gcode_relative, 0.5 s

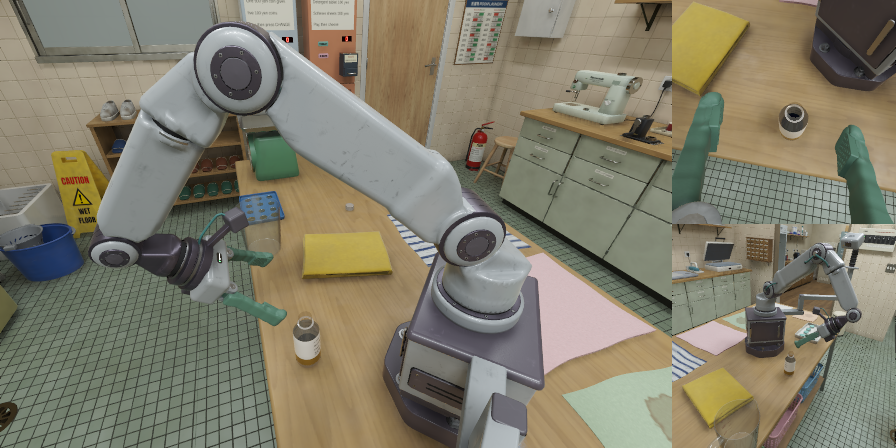R 297 109 209, -42 -61 -67, -70 69 -19, 100. Camera 40 381 566, 37 -75 -55, -89 -45 0

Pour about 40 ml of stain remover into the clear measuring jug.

G91 G1 X-7.6 Y21.8 Z-57.8 A-7.9 B13.5 C11.3 S100.0
